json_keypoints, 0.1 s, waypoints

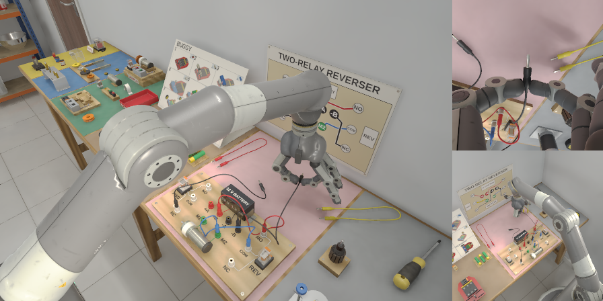R 735 -139 944, -2 -11 -99, 36 -93 9, 5, tips 0 -16 157, 30 99 174, 0 12 159, -30 101 174. Base. Camera 212 -388 1553, 52 54 -66, 70 -72 -3
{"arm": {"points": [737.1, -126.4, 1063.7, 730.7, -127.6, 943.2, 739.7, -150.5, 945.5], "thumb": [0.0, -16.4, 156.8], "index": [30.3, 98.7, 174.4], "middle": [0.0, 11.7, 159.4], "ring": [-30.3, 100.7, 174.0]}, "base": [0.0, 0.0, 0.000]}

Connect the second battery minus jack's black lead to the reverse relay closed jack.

{"arm": {"points": [723.8, -96.3, 1069.4, 713.8, -109.2, 950.1, 731.1, -119.1, 951.4], "thumb": [0.0, -12.7, 155.2], "index": [30.3, 94.3, 176.3], "middle": [0.0, 4.8, 156.1], "ring": [-30.3, 98.9, 175.0]}, "base": [0.1, 0.0, 0.000]}
